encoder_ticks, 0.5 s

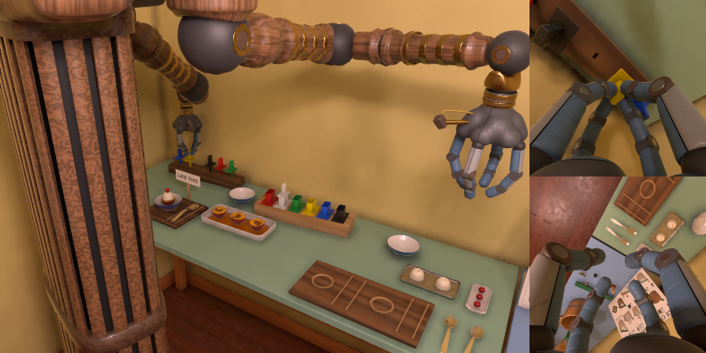R joints -19 82 87 110 -83 -96 -96, 554 -546 471, 0 0 -100, 100 9 0, 55, tips 0 -37 179, 27 0 179, 0 37 179, -27 0 179. L joints 21 53 74 50 -51 -77 -48, 576 770 120, 0 0 -100, -93 -38 0, 22, tips 0 19 179, 15 0 180, 0 -22 179, -13 0 180. Torso joints 587. Base. Camera -351 -918 898, 57 70 -43, 78 -63 1
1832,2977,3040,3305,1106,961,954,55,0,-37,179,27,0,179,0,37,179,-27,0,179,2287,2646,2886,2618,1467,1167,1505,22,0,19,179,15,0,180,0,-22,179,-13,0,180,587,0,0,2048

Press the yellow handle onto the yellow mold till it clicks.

1833,2977,3040,3304,1107,960,953,55,0,-37,179,27,0,179,0,37,179,-28,0,179,2266,2651,2883,2667,1471,1132,1489,3,0,-7,163,-22,0,152,-1,14,155,21,0,153,587,0,0,2048
